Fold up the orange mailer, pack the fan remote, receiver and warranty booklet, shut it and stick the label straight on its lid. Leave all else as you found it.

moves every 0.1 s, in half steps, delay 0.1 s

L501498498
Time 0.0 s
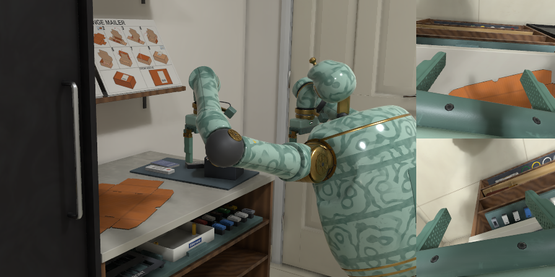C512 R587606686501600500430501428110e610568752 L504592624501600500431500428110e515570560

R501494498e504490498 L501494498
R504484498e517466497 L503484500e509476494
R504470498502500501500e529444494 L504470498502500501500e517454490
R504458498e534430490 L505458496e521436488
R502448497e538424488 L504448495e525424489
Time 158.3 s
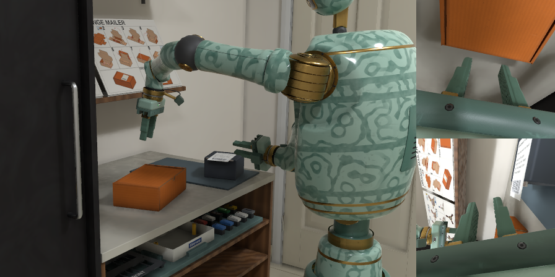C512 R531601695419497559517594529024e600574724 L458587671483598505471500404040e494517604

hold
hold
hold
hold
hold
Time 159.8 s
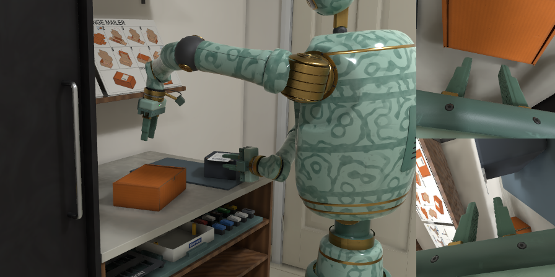C512 R520614698427508568503600491024e597580717 L457588671484599505471500404040e494517604

R501502523
hold
R502502501
hold
hold
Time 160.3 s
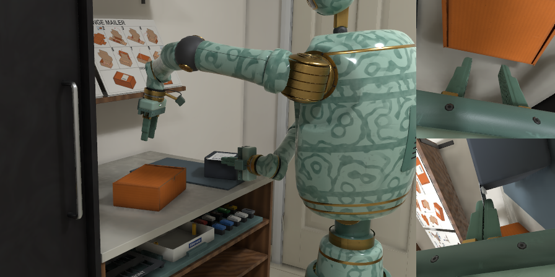C512 R519614702426508567503600491000e598578719 L457588671484599505471500404040e494517604

R501504498
R499504494
R498502489
R496502482
R493500472
R489498460498500499500
R487496453e478514472
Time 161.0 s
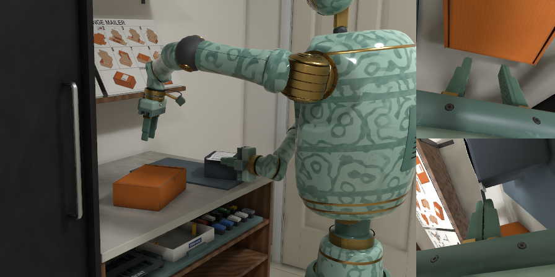C512 R519614700427508567503600491000e597580717 L457588671484599505471500404040e494517604

R485488449e475514470
R486462458497500500500e481506481
R486440468494496501500e486490499
R472438474496480499500
R456454475495460496500
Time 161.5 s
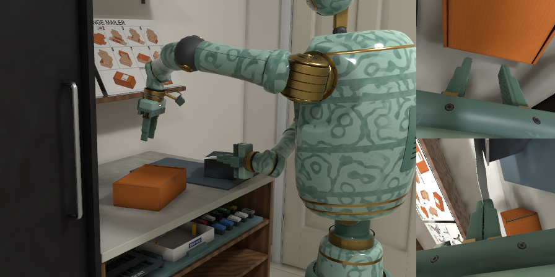C512 R515607689426510566503599488000e592582712 L457588671484599505471500404040e494517604

R442474475496442495500
R436490473499432492500e459372559
R434498472500426490500e460364548
R436500473498424489500e474380536
R440502471498424489500e494414528
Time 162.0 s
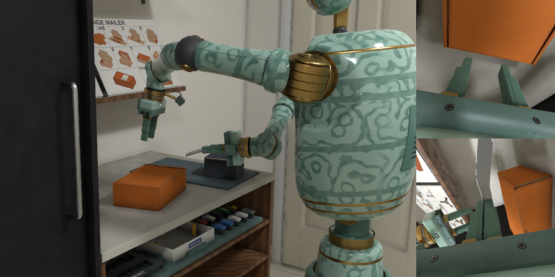C512 R500601682404515523514599490000e582555724 L457588671484599505471500404040e494517604

R444502472498426489500e509452521
R459504478500440490500e512482514
R469502485500452493500
R477502488499460494500
R477502488499462494500
